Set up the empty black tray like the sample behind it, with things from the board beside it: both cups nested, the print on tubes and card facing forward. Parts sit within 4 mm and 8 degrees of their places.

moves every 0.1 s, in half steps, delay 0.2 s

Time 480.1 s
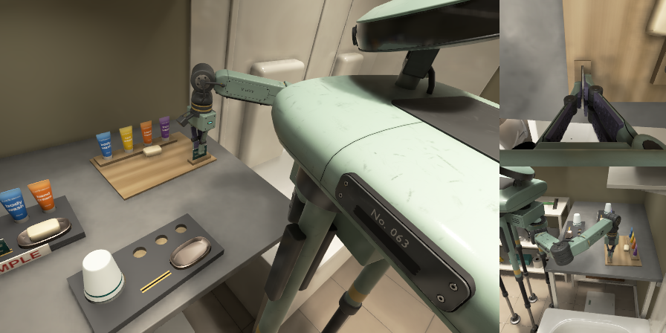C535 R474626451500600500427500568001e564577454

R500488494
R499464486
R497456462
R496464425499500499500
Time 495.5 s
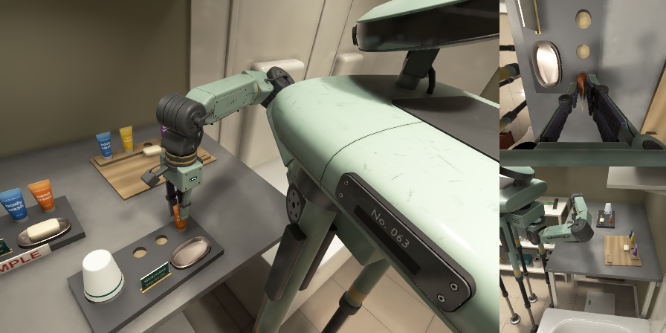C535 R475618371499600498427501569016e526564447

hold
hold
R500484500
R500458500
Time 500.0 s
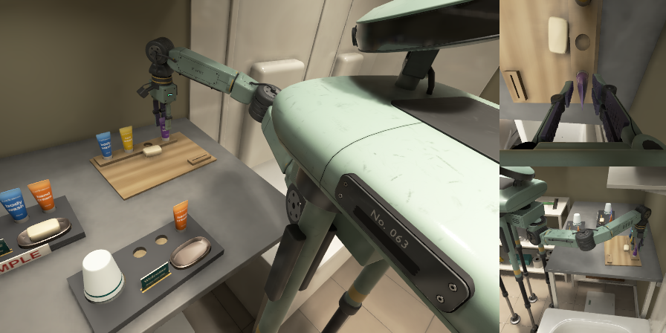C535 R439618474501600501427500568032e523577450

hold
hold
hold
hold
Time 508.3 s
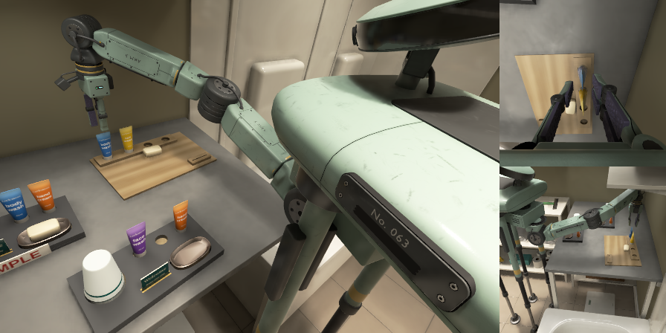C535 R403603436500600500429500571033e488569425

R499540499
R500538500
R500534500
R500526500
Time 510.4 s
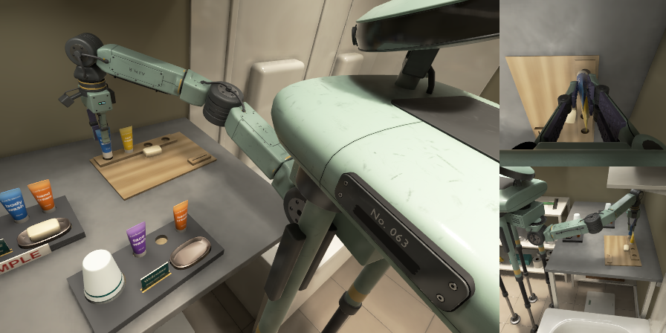C535 R404612433500600500428500570016e491574430

R562490424
R565492421
R566494420
R565496421
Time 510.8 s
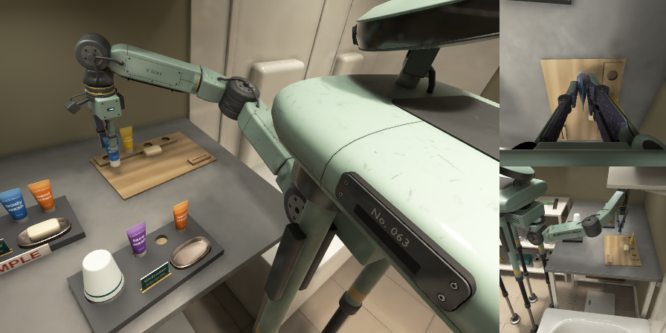C535 R418609417500600501428499570016e501571437

R563498420499500499500
R563498420
R563498420
R564498423
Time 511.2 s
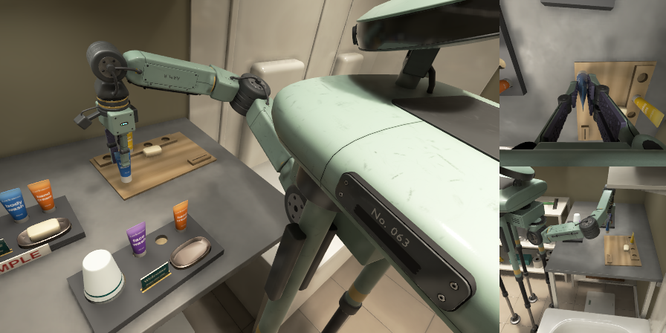C535 R432608399500600501428499570016e509569441

R565498421
R563500420
R565502418
R565506418
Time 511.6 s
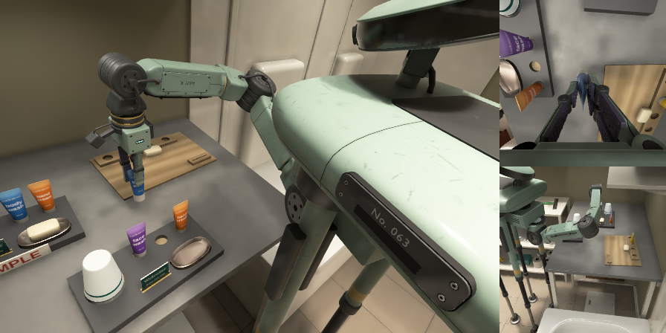C535 R447608383500600501428499570016e512566442

R561508423e488492489
R554516433
R543522445
R526518466
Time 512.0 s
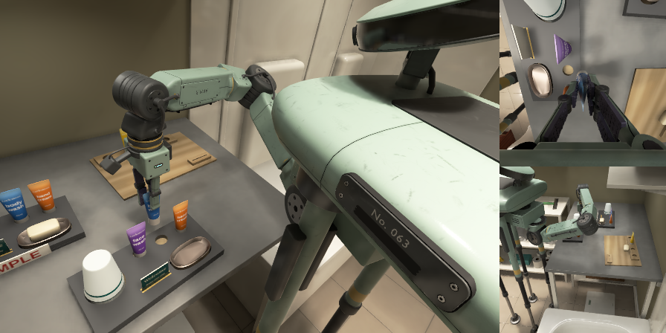C535 R460609366500600501428499570016e511563440

R508512488
hold
R497502500
hold
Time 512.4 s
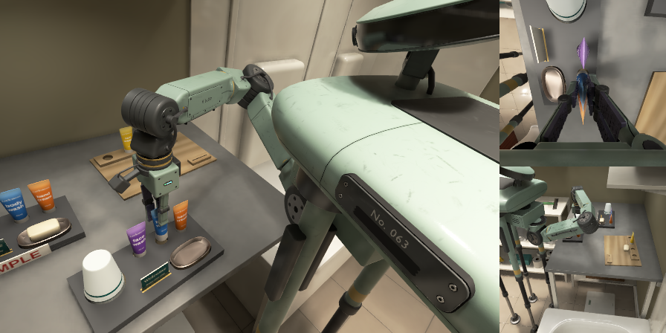C535 R465613360500600501428500570016e509562438

hold
hold
R499504501
R499510501
R500518500
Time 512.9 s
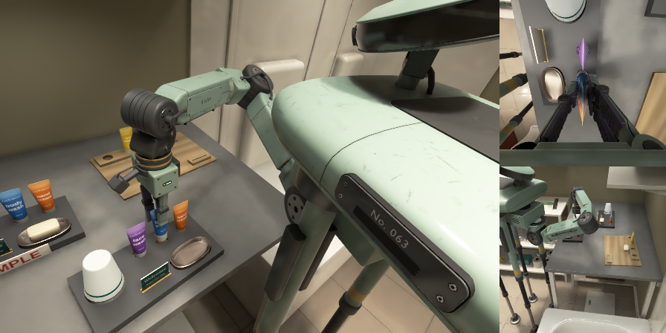C535 R465613360500600500428500570016e509563438

R500520500
R500518500
R501512501
R501506501
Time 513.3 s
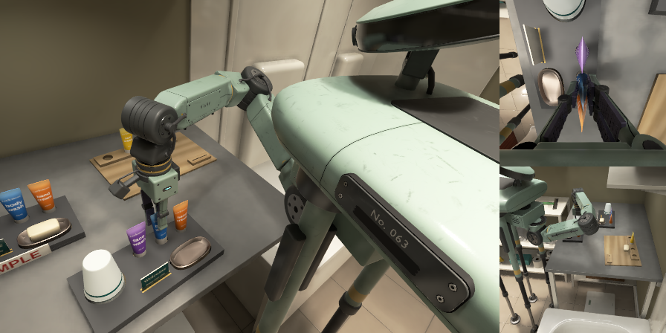C535 R465617360500600500428500570016e509564439

R500502500
hold
hold
R500500500500500500513
hold
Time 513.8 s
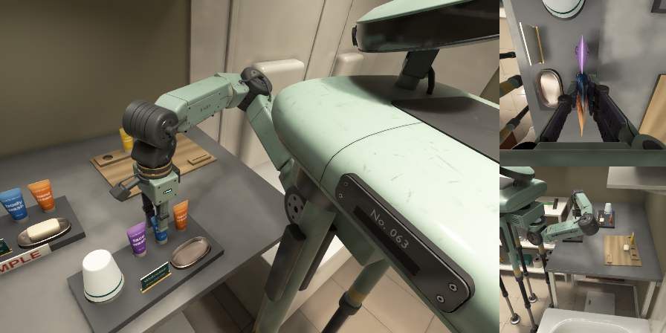C535 R465618361500600500428500570016e509565439

hold
hold
hold
hold
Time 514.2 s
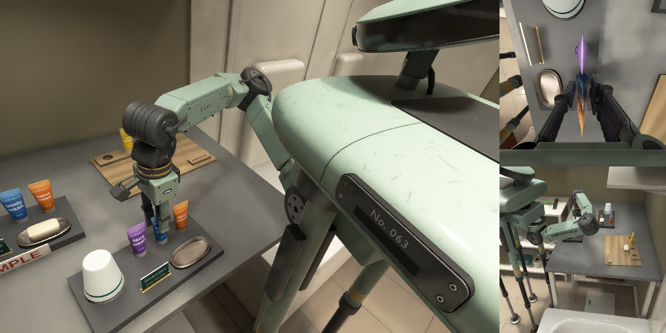C535 R465618361500600501428500570028e509565439

R500472500500500500520
R499440504
R492422523
R485422546500502500500
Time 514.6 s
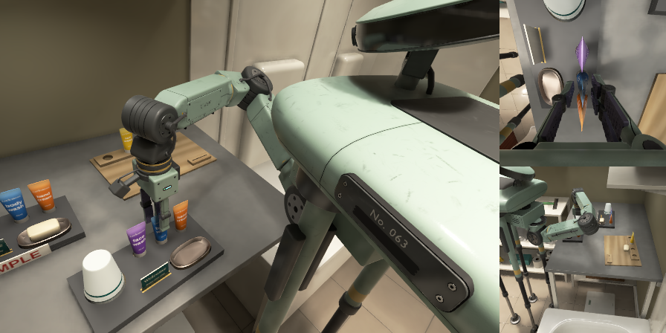C535 R465614361500600500428500570032e509564439

R475444575500504500500
R470476595500504500500
R467502603500504500500
R466514602500504500500e527536527
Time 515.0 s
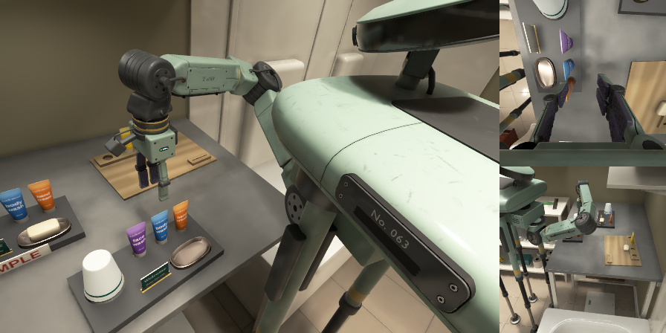C535 R460600373500600500429500571049e515560440

R466520602e524538525
R466524602503504500500e532512516
R467524600503504500500e536494509
R467522603501504501500e524504509
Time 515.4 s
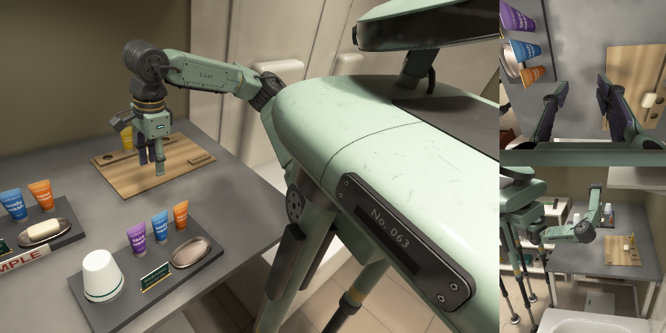C535 R453603395500600499431501573049e521568446

R466524605501504501500e515516511
R464526606501504501500
R466526602501504501500
R466528602501506501500
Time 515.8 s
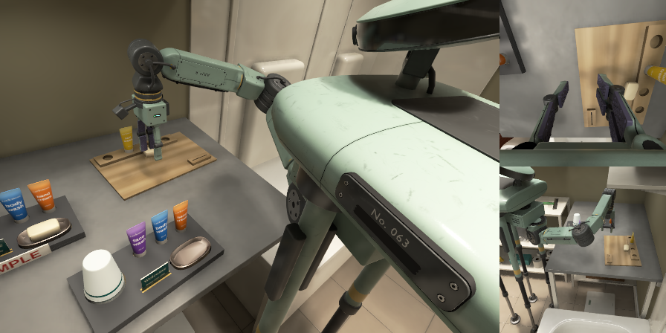C535 R445608417500600499433501575049e527569449

R466530602
R466532599501504501500
R471538585
R476540567503502500500
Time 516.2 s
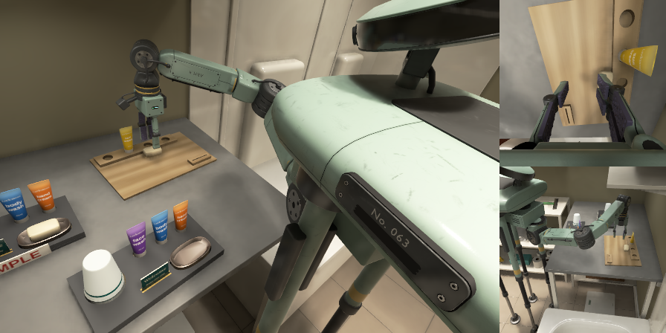C535 R438614440500600499436501577049e525574450

R486530539
R493516510
R499508499
R500504500
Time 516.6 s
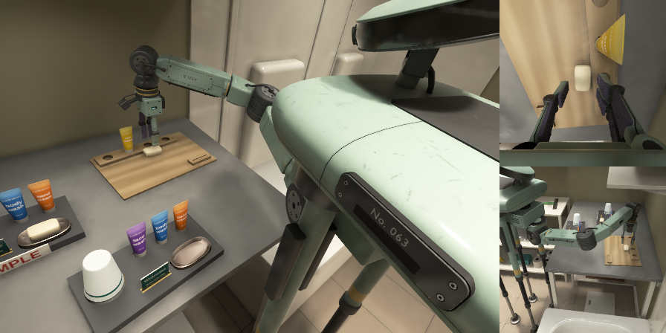C535 R433621452501600499437501578049e521578449

hold
hold
hold
R499516499
R500530497
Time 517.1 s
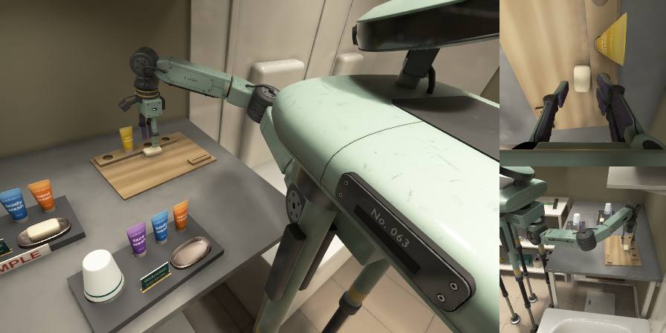C535 R433621452500600500437500578049e522578450

R501536499500502500500
R500530500
R500524500
R500516500
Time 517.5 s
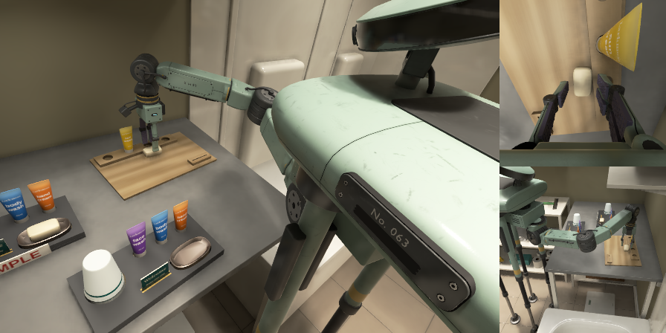C535 R433627451500600500438500578049e522580450

R500508500
hold
hold
R500500500500500500479
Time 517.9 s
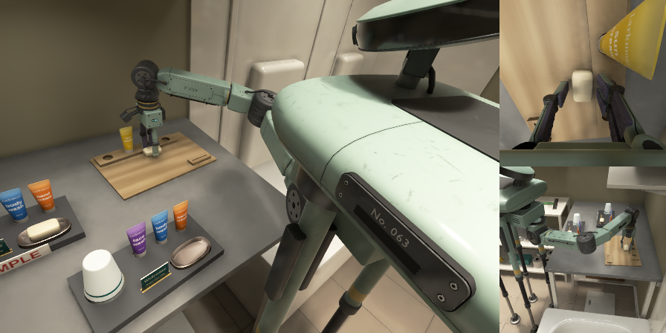C535 R433630451500600500438500578049e523582451

hold
hold
hold
hold
hold
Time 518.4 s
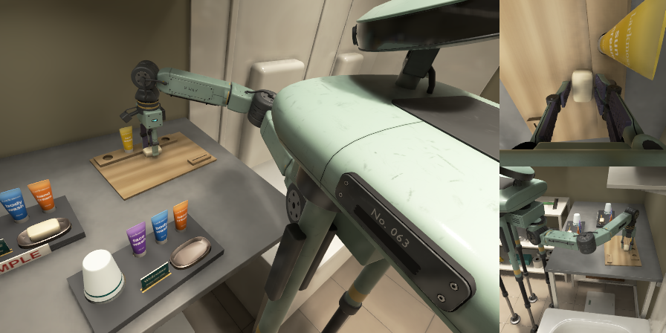C535 R433630451500600500438500578039e523582451

R500496500
R501474496
R505450488
R520442461500498500500
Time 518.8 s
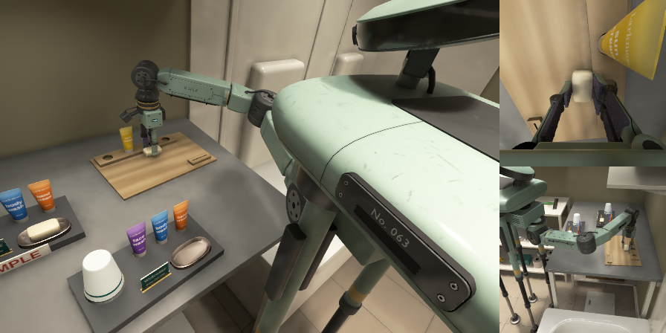C535 R433630451500600500438500578034e523582451

R534448431500496500500
R545460413500496500500
R546470409e528490505
R546474409499496499500e523490502
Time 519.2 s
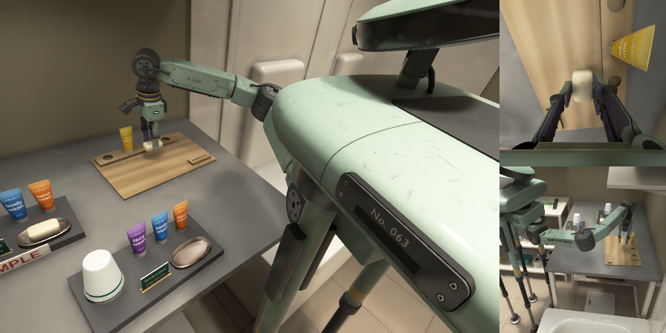C535 R437619443500600501437499577034e526576451

R546474406
R547472405499496499500
R546472406
R545474408499498499500
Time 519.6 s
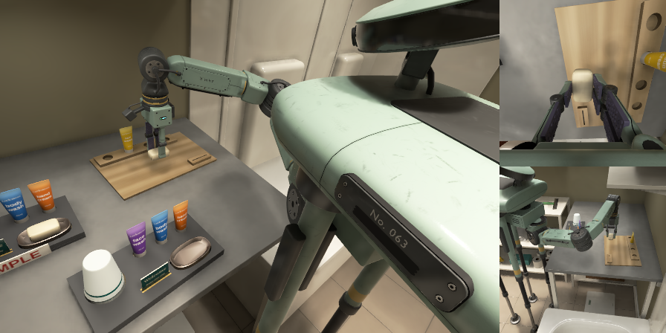C535 R448613423499600501435499576034e531573451

R546474406499496499500
R545474408497496500500
R546474406497496500500
R546476406499496499500
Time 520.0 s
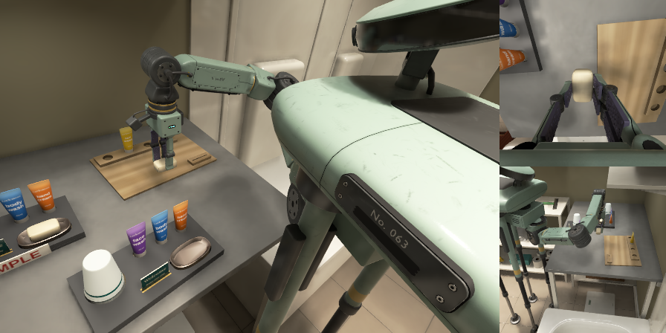C535 R458607403499600501433498574034e533567449

R546480406
R546486403497496497500
R546494406e465480482
R546508406499496499500e443504485
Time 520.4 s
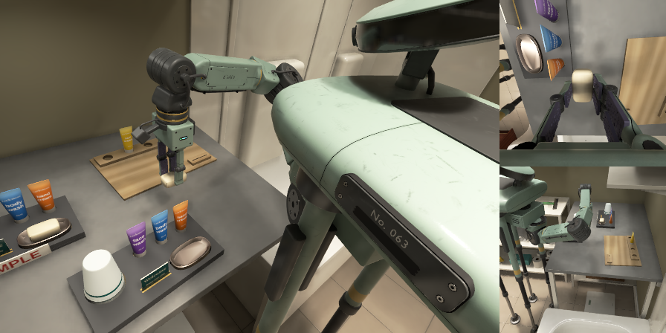C535 R469602382499600501431498572034e531559446

R545524408e434510483
R538548421497498500500e430528484
R532570437497498500500e437532485
R520582458e457528493
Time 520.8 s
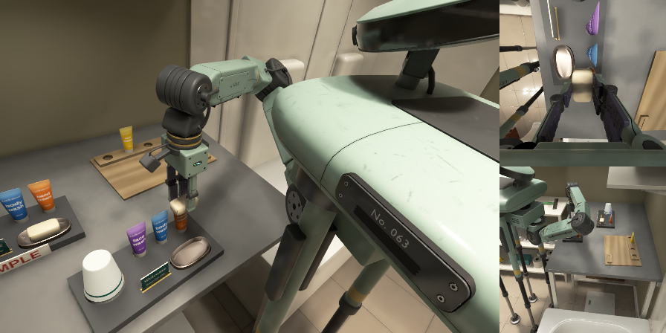C535 R479603362500600501429499570034e520558441

R511574480499498499500
R504548493
R500522497
hold
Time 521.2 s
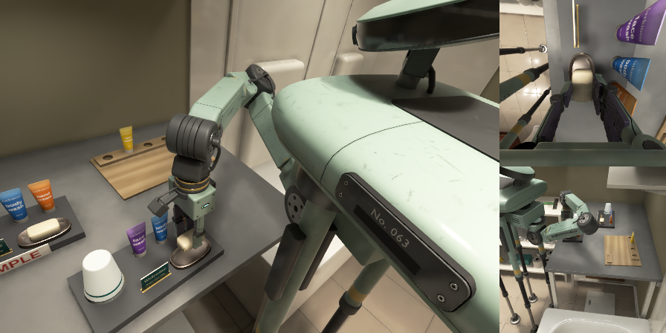C535 R484619353500600501428500570034e510563439

R500502500
hold
hold
hold
R501506501
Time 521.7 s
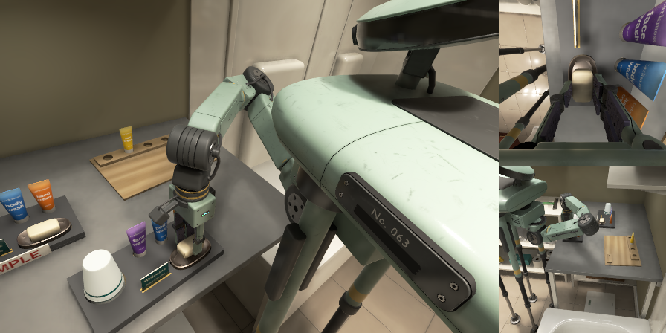C535 R484622353500600500428500569034e509564439

R501512501500498500500
R500514503
R500516500
R500514500
R500508500
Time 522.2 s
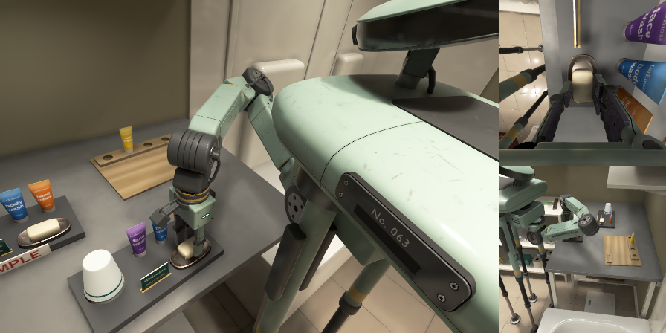C535 R484625353500600500427500569034e509565440

hold
R500502500
hold
hold
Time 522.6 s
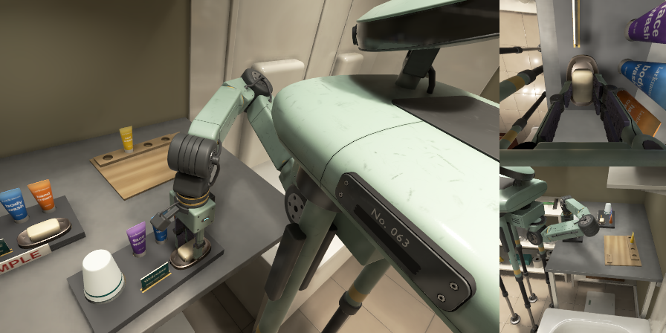C535 R484627353500600500427500569034e509566440

R500500500500500500514
hold
hold
hold
hold
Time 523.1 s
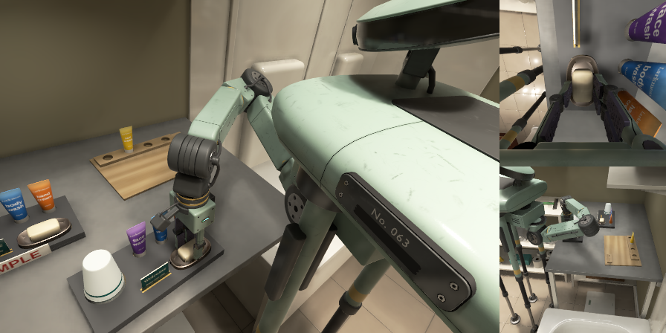C535 R484627353500600500427500569038e509566440

hold
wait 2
R500476497500500500522
R500454492
R499452463e462490473
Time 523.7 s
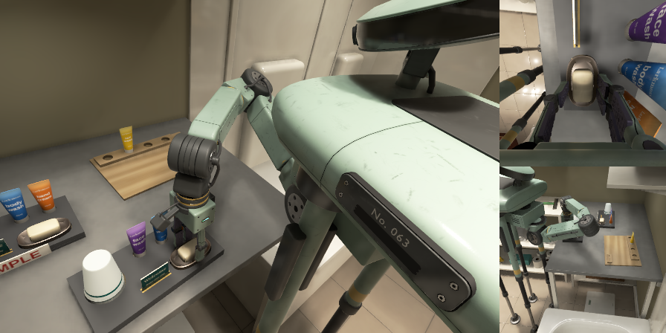C535 R484627353500600500427500569048e509566440

R500460432e426496451
R498470414e408498431
R500478418e417498428
R501460443e451488450
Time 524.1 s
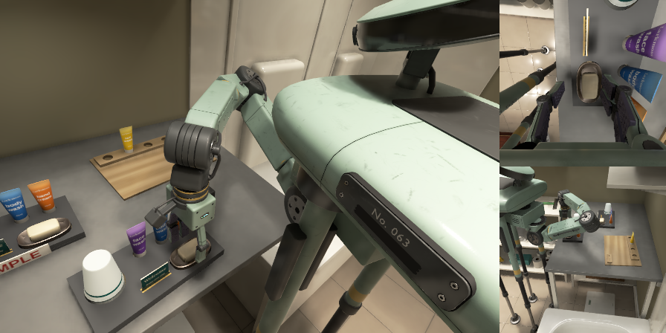C535 R484617345500600500427500569067e501563433

R500436476e489476474
R500418494e508470488
R500416500e511470491
R500428500
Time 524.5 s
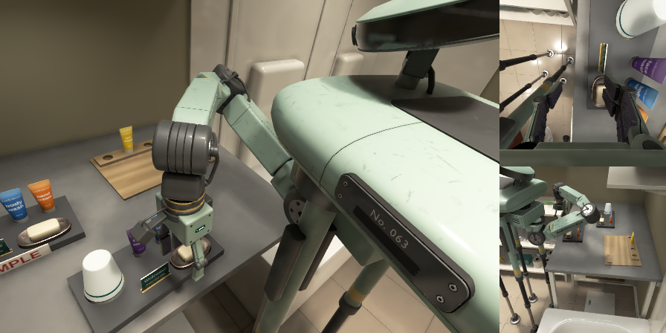C535 R484608333500600500427500569070e490560422

R500446500
R499472501
hold
hold
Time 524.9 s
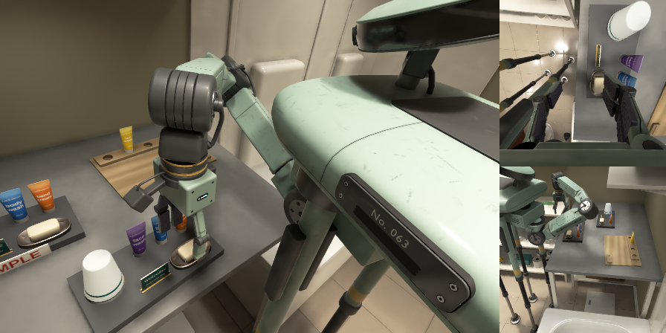C535 R484592332500600500427500569070e493554419

hold
hold
R500500500
hold
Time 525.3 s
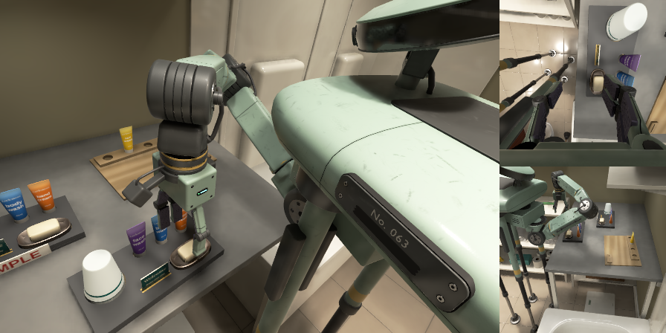C535 R484591333500600500427500569070e493554419

hold
hold
hold
hold
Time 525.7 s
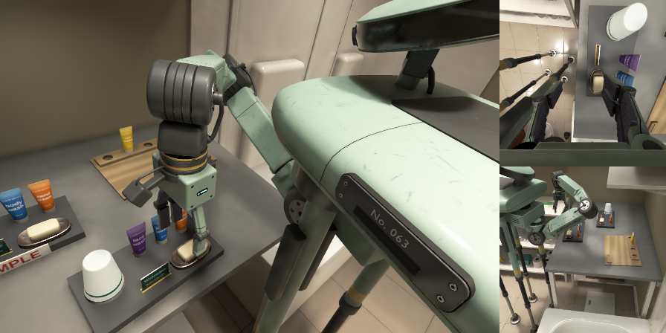C535 R484591333500600500427500569070e493553419

done
